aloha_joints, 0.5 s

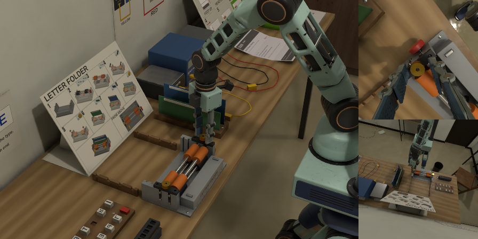R joints -30 30 -35 120 27 38 93, 444 -1 108, 1 -1 -100, -90 44 -1, 40. Torso joints 372. Base. Camera -127 1247 1150, 38 -72 -58, -88 -47 0
[-0.516, 0.521, -0.607, 2.093, 0.466, 0.656, 1.623, 0.29, 0.372, 0.000, 0.000, 0.000]

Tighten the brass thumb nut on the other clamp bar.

[-0.303, 0.465, -0.348, 2.093, 0.245, 0.616, 0.762, 0.29, 0.372, 0.000, 0.000, 0.000]
